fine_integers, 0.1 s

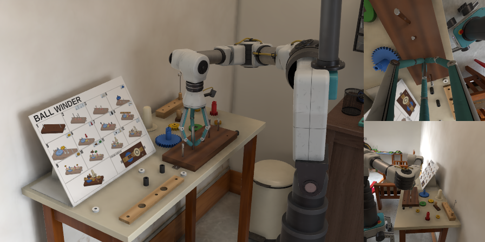R 410 -190 53, 0 0 -100, -35 94 0, 4, tips 0 -7 199, 6 4 199, -10 5 199. Base. Camera 63 1324 869, 23 -88 -43, -97 -25 1
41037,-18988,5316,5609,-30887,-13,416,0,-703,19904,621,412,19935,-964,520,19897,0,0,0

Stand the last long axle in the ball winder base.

41085,-18892,4371,5607,-30885,-10,0,0,-339,19794,102,205,19730,-333,180,19676,-13,2,-1
